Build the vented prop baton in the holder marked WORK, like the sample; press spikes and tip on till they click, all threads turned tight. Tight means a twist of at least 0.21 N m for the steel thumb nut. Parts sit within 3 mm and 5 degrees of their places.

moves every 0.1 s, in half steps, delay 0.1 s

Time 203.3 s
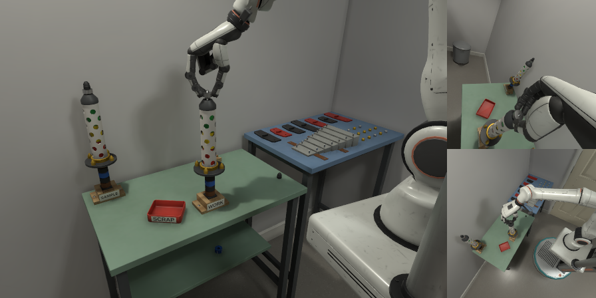C525 R488556458499600499404499527019t521546676i534587677m509585678r486560580l469559572e588473379

R503500497503550500500
R500500497503548500500
R500502497502544499500
R500502497502544499500
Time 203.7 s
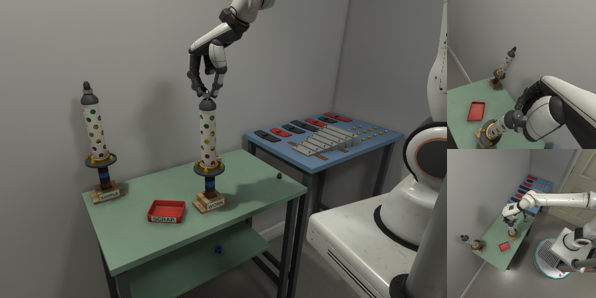C525 R488557457498600500420499560019t521546676i534587677m509585678r486560580l469559572e592472372

R502502499502546499500
R502502499502548499500t504523493
R500502497502552499500
R500502497502554499500
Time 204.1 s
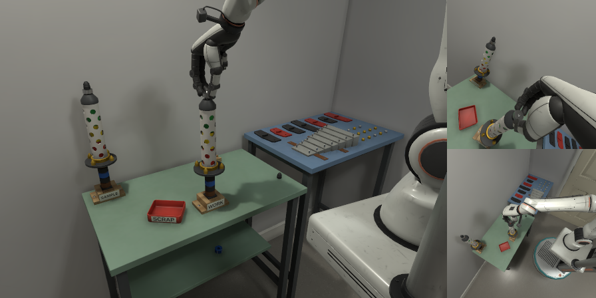C525 R488557457499600500446499584019t521546676i534587678m509585678r486560580l469559572e592472371

R502502499502566499500
R500502500502578499500
R498502501502584499500m499490496
R498502501500588497500
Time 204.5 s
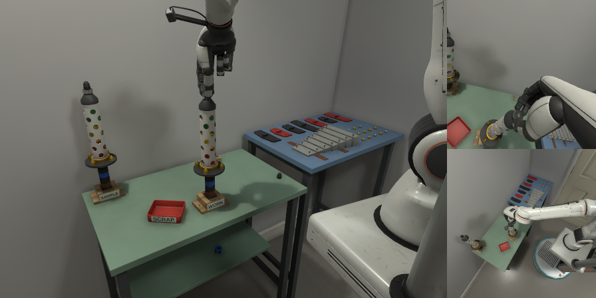C525 R488557457498600501495499600019t522545676i534587678m509585678r486560580l469559572e586473373

R500502500500588497500
R500502500500588497500
R500502500500588497500
R500502500499584498500t502515496i499493498m500493498
